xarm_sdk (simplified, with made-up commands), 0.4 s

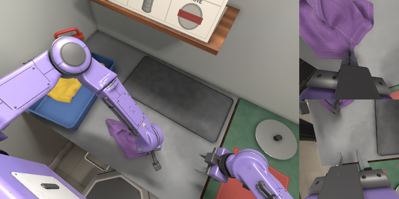R 408 -217 123, -3 35 -94, 100 9 0, 46. L 357 -16 13, 0 0 -100, 68 -73 0, 6. Base. Camera 219 -79 798, 40 22 -89, 55 -84 4
right.set_servo_cartesian([407.7, -217.3, 123.1, -179.9, -20.3, 95.2])
right.set_gripper_position(415)
left.set_servo_cartesian([356.6, -16.4, 13.3, 180.0, 0.1, 42.8])
left.set_gripper_position(53)
base.move(0.0, 0.0, 0.0)

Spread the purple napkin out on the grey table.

right.set_servo_cartesian([408.5, -217.4, 122.9, -179.9, -20.3, 95.2])
left.set_servo_cartesian([358.9, -18.6, 10.2, 180.0, 0.1, 42.8])
left.set_gripper_position(26)
